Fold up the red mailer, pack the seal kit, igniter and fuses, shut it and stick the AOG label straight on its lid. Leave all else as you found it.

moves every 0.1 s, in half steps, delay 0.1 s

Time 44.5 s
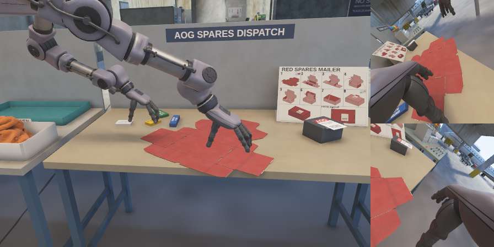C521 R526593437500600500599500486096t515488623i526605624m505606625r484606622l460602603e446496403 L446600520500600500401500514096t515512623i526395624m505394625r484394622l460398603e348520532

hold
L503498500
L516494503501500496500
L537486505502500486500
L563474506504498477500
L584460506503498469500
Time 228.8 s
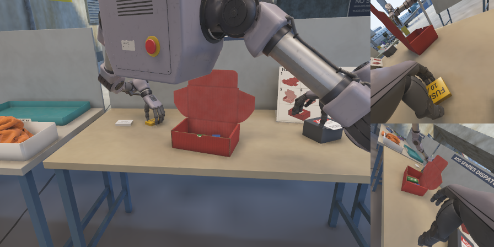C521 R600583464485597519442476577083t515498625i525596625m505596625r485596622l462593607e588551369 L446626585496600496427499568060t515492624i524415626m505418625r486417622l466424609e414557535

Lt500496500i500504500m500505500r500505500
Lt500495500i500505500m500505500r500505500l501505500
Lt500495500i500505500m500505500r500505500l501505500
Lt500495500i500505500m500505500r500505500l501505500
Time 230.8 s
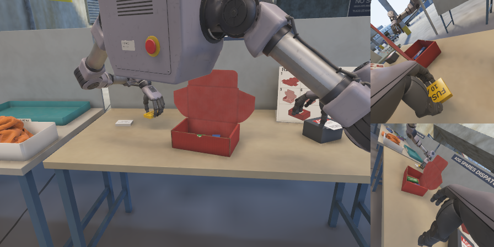C521 R600583464485597519442476577083t515498625i525596625m505596625r485596622l462593607e588551369 L450609565496600497425499566045t515485624i523425625m505426625r487426621l467431609e393551524

L544474396498490496500
L551478399498488499500
L562478406498484499500
L574480416498478499500
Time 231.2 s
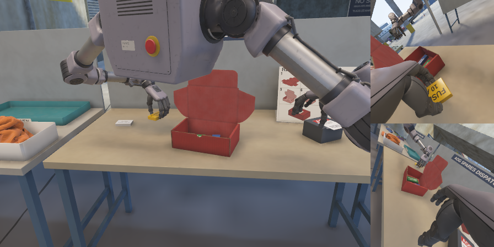C521 R600583464485597519442476577083t515498625i525596625m505596625r485596622l462593607e588551369 L460603543497600497420499560045t515485624i523425625m505426625r487426621l467431609e382544518

L585482428497474500500
L597482441499470502500
L607484452499468502500
L610486460500468500500
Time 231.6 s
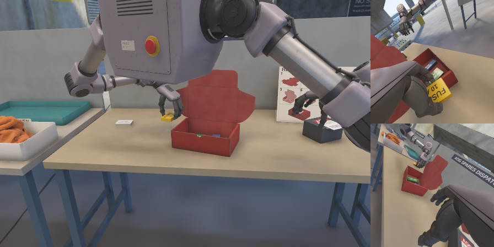C521 R600583464485597519441476577083t515498625i525596625m505596625r485596622l462593607e588551369 L478600529497600496410499544045t515485624i523425625m505426625r487426621l467431609e387556511

L606486462498470499500
L603484459498470499500
L593492461501474498500
L559534474501484498500
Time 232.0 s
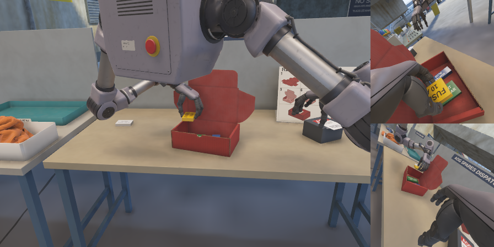C521 R600583464486597519441476577083t515498625i525596625m505596625r485596622l462593607e588551369 L500597521498600495403499523045t515485624i523425625m505426625r487426621l467431609e411576499

L521582491
L497604500
L496594499
L498566499
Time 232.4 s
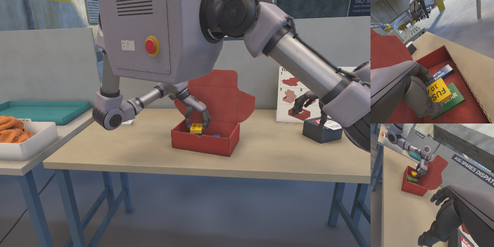C521 R600583464485597519442476577083t515498625i525596625m505596625r485596622l462593607e588551369 L505615518498600495402499519045t515485624i523425625m505426625r487426621l467431609e420582483

L500540500
hold
L499504502
hold
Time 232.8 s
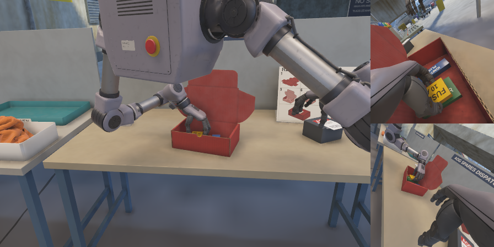C521 R600583464485597519442476577083t515498625i525596625m505596625r485596622l462593607e588551369 L505620518498600495402499519045t515485624i523425625m505426625r487426621l467431609e420582481

hold
R498500506508492491500t500503500i500496500m500496500r500498500l501496501 L500506500
R497502510516482482500t500506500i499493500m500492500r501494500l501493502 L500514500t500489499i500505499m500504499r500501500
R495502512519478477500t500509500i499490500m500490500r501491500 Lt500496500i500502500m500501500
R497502513519480477500t500510500i500495500m500495500r501489500l501497500 L500504500t500501500i500499500m500499500r500499500
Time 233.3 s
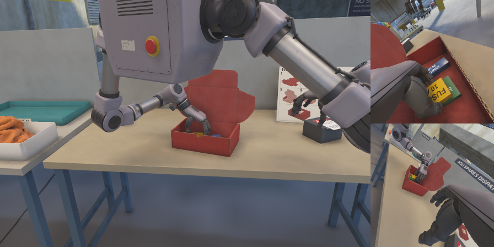C521 R599584466492596525433476571074t515502625i524591625m505591625r485592622l464586610e587551369 L505622518498600495402499519045t515486624i523425625m505426625r487426622l467431609e420582481

R497502513519480477500t500504500i500495500m500495500r500496500l500499499 Ll500499500
R495502512519478477500t500503500i500496500m500496500r500496500l500501499 Li500499500m500499500r500499500l500498500
R497502510519478477500i500498500m500499500l500502498 Lt500501500i500499500m500499500r500499500
R498502512519480477500t501509500i500495500m500498500 Lt500503500i500497500m500496500r500497500l499496500
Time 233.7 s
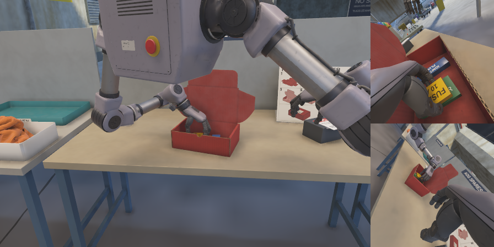C521 R599584469504592540418480554060t515509625i524584625m505584625r486584622l465581611e586553370 L505622519498600495402499519049t515488624i523423626m505424625r487425622l467429609e421582481

R498504512519480477500t500501500i500499500l499504498 Lt500506500i501492500m500491500r499491500l498492500
R495504512519480477500t500504500i500497500m500498500l500502499 Lt500507500i501491500m500487500r499489500l498489500
R495504512519478477500t500497500i500501500 Lt500503500m500491500l498490500
R498504512519478477500 Lm500497500
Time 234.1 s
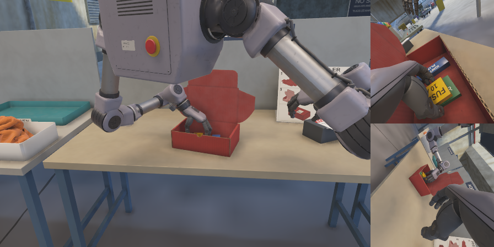C521 R599584472512583554409488538054t515513625i524581625m505583625r486583622l464584609e584555370 L505622518498600495402499519065t515494624i524415626m505413625r486415622l465418610e421582481

R500504513519480477500 Lm500501500l499497500
R498504512517480477500 L500494500l499497500
R498502506510488485500 L500470500
R500500503504496495500 L500444500
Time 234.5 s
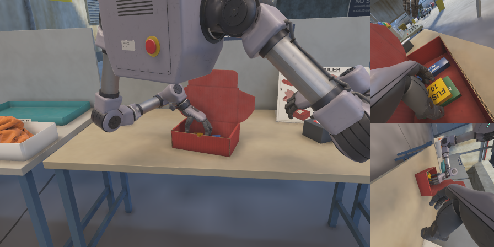C521 R598585475515575564403498526057t515511625i524582625m505583625r486583622l464584609e583556370 L505621518498600495402499519064t515493624i524414626m505413625r486414622l464414610e421582481

L502420501
L500412500t500498500i500501500m500502500r500502500l500502500
L500412500i500501500m500501500r500503500l501504500
L500424500t500494500i500503500m500501500
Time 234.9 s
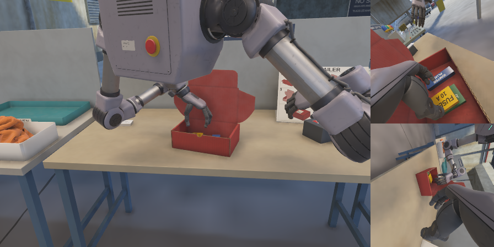C521 R599585475515574565403498525057t515511625i524582625m505583625r486583622l464584609e583556370 L505604518499600495402499519063t515492624i524414626m505414625r486414622l464414610e420581486

L500448500t500499500i500501500m500501500r500501500l500500499
L500470500t500498500r500501500l500500499
Lt500494500i500503500m500503500l500499500
L500496500t500499500i500500499m500501500l500500501
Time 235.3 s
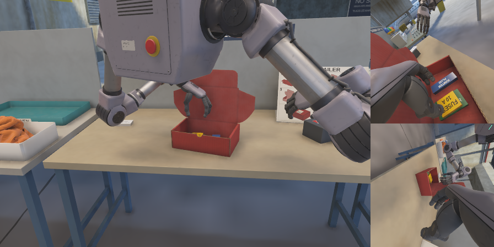C521 R599585475515574565403498525057t515511625i524582625m505583625r486583622l464584609e583556370 L505594518498600495402499519057t515488624i524416626m505416625r486417622l464416609e421581493

Lt500501500i500501500m500501500
Ll500501500
B499500501
B491499510
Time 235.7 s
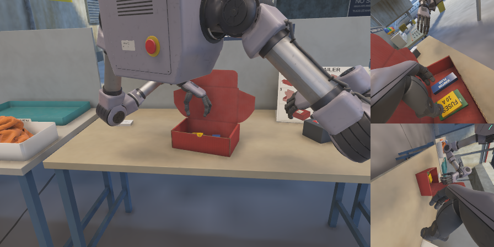C521 R599585475515574565403498525057t515511625i524582625m505583625r486583622l464584609e583556370 L505594518498600495402499519057t515489624i524417625m505417625r486417622l464417609e421581493

B477497527
B462494545
B451492557
B446491562
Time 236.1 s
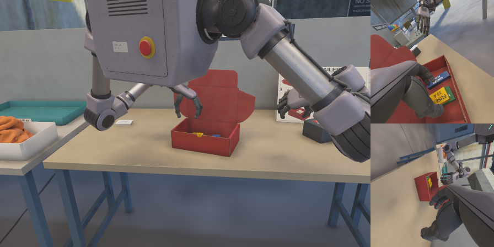C521 R587585476508574566401498514057t515511625i524582625m505582625r486583622l464584609e583556370 L489594509499600495400499508057t515489624i524417626m505417625r486417622l464417609e409581474

B447491561
B456492551
B469495537
B486498518
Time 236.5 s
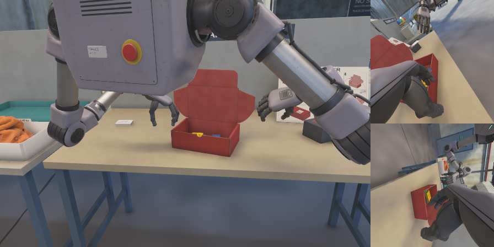C521 R571585474499575567400498500057t515511625i524582625m505582625r486583622l464584609e583556369 L470595492500600495400499493057t515489624i524417626m505417625r486417622l464417609e396581450

hold
R502496507
hold
hold
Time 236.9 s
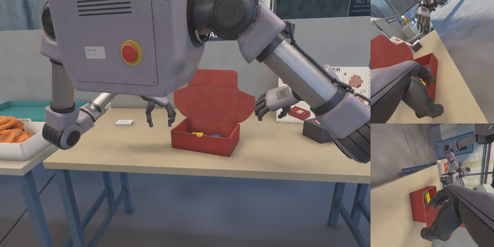C521 R570584474498574567400498499057t515511625i524582625m505582625r486583622l464584609e583556369 L468594492500600495400499492057t515489624i524417626m505417625r486417622l464417609e394581445

hold
hold
hold
hold
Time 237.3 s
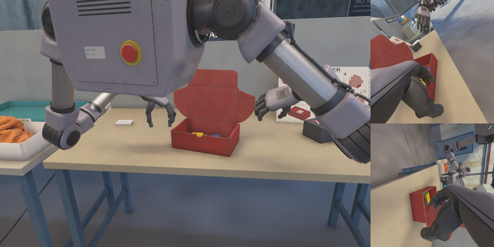C521 R570584474498574567400498499057t515511625i524582625m505582625r486583622l464584609e583556369 L468594492500600495400499492057t515489624i524417626m505417625r486417622l464417609e394581445

R512502502507488504500t500503500i500498500m500498500r500497500l501497500 L475494511510512495500
R522502505516476506500t500505500i500497500m500499500 L451490521521522491500
R521502518519470506500t500501500i500499500r500499500l500498500 L437488528523526491500
R521500531519470506500t500502500i500498500m500499500r500499500 L444490529523526491500
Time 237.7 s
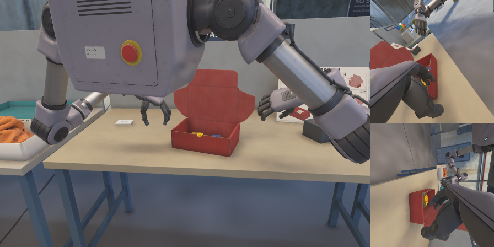C521 R573585476486568572401495485052t515514625i524580625m505581625r486581622l465581609e582559374 L460593495504600506400504505057t515489624i524417626m505417625r486417622l464417609e379574449

R524498552520468507500t500499500i500499500 L452490532525528489500
R522496566519470506500i500499500 L457490535525528489500
R521492586520470504500i500501500 L462490536525528489500
R522488600519470503500 L466490540525528489500
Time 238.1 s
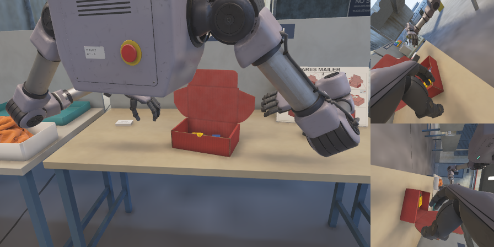C521 R576584486468557575407495465052t515513625i523580625m505581625r486581622l465581609e579564390 L452591502513597520403508523057t515489624i524417626m505417625r486417622l464417609e365564452

R522484608516472503500 L472492539525526489500
R518482602513478503500 L476492540525526489500
R508488567509486502500 L479492540525528489500
R502496525 L482490543525528489500
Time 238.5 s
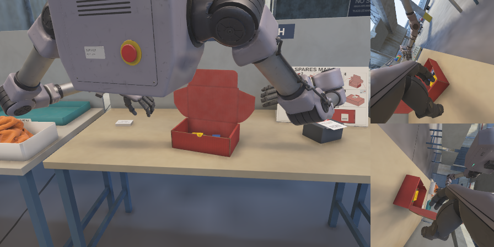C521 R580580508451546574416497446052t515513625i524580625m505580625r486580622l465581609e577557426 L447588512528590534412510546057t515489624i524417626m505417625r486417622l464417609e356554456

L486492541525526489500
R501500498498502499500 L491494542525526489500
L497492544525528489500
R502500501 L498490548525528489500t500498500i500502500m500502500r500502500l500502500
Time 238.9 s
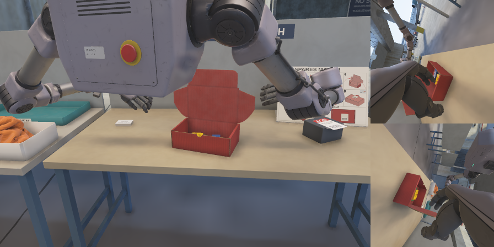C521 R580580509452547574415497447052t515513625i524580625m505580625r486580622l465581609e577556426 L445586521542580542423507564057t515489624i524417626m505417625r486417622l464417609e358555459

L503492549522528490500i500501500m500501500r500503500
L506494552519528487500t500493500i500503500m500502500
L512492554514530483500t500499500i500501500m500501500r500501500l500501500
L518492560510532482500t500496500i500503500m500502500
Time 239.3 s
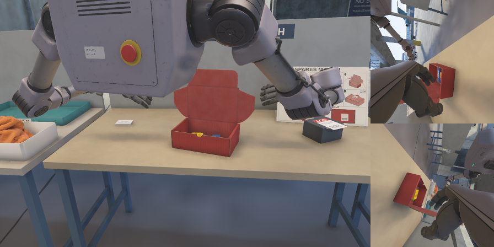C521 R580580508452547574415497447052t515513625i524580625m505580625r486580622l465581609e577556426 L447584532559569542439504579051t515485624i524419626m505418625r486419622l465419609e368561466

L526492562510532482500t500502500i500501500
L534494565510530482500
L540494568510530482500i500499500
L544492569509530484500
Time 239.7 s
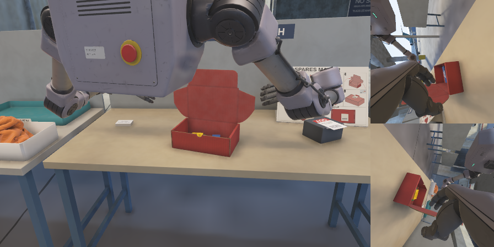C521 R580580508452547574415497447052t515513625i524580625m505580625r486580622l465581609e577556426 L454582545576557530460505591051t515486624i523420626m505420625r486419622l465419609e388565481

L545492567510528485500
L542494559509524487500
L530498539505516491500
L517498523503510497500
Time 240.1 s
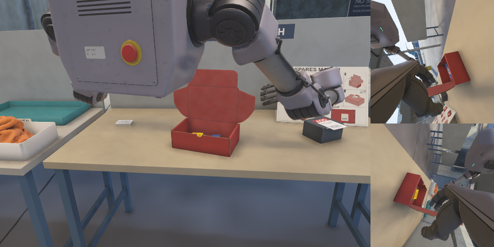C521 R580580509452547574415497447052t515513625i524580625m505580625r486580622l465581609e577556426 L463580556586547518477503597052t515487624i523420626m505420625r486419622l465419609e405558497

hold
L502500501500500500500
L500502500
hold
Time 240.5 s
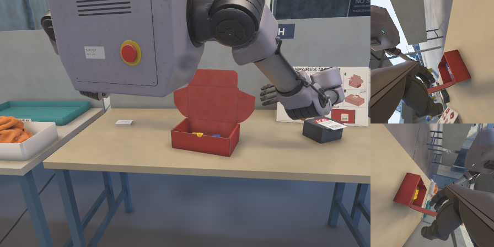C521 R580580508452547574415497447052t515513625i524580625m505580625r486580622l465581609e577556426 L463580557587547517479503598052t515487624i523420626m505420625r486419622l465419609e406556498

hold
hold
hold
R485500511t500503500i500497500m500497500r500496500l501496500 L518500497t500496500i500504500m500504500r500503500l501504500
R471500522i500498500m500499500 L538500493i500502500m500501500r500504500
